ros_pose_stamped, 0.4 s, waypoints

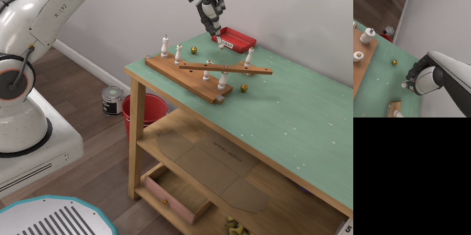R 864 46 945, 32 -33 -89, 39 90 -19, 5, tips 22 52 176, 33 76 178, 9 83 178, -14 61 80, -31 59 73. Camera -98 -655 1462, 58 51 -64, 72 -69 11
pose: {position: {x: 0.8638, y: 0.0464, z: 0.9448}, orientation: {x: 0.175, y: 0.956, z: -0.136, w: 0.195}}
gripper: {position: 0.0054}
thumb: {thumb_x: 0.0217, thumb_y: 0.0525, thumb_z: 0.1762}
index: {index_x: 0.0332, index_y: 0.0756, index_z: 0.1778}
middle: {middle_x: 0.0086, middle_y: 0.0829, middle_z: 0.1779}
ring: {ring_x: -0.0142, ring_y: 0.0605, ring_z: 0.0797}
little: {little_x: -0.0313, little_y: 0.0594, little_z: 0.0726}

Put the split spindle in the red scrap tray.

pose: {position: {x: 1.0150, y: 0.0910, z: 0.9216}, orientation: {x: 0.169, y: 0.876, z: -0.191, w: 0.410}}
gripper: {position: 0.0000}
thumb: {thumb_x: 0.0217, thumb_y: 0.0624, thumb_z: 0.1733}
index: {index_x: 0.0323, index_y: 0.0721, index_z: 0.1767}
middle: {middle_x: 0.0085, middle_y: 0.0753, middle_z: 0.1749}
ring: {ring_x: -0.0148, ring_y: 0.0604, ring_z: 0.0790}
little: {little_x: -0.0305, little_y: 0.0589, little_z: 0.0729}
